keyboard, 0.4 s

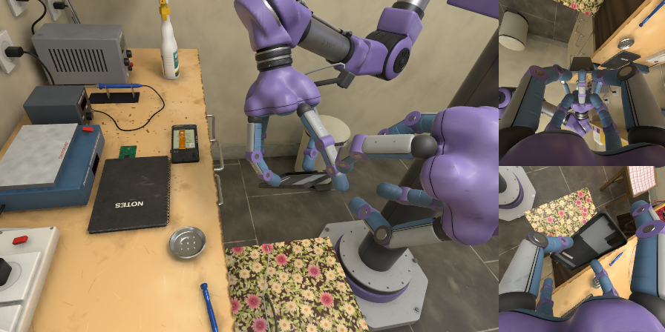R 108 365 386, 26 86 -43, -85 -1 -53, 56, tips 0 -36 179, 116 0 177, 1 39 180, -119 0 176. L 182 264 271, -38 70 60, -33 50 -80, 58, tips 0 39 179, 39 0 179, 0 -39 179, -38 0 179. Camera 1264, 5 68 73, 100 -8 0

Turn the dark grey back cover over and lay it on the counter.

R> x16 thumb 0 -1 1 index -1 0 0 middle -1 2 1 ring 1 0 0 L> a6 f10 w8
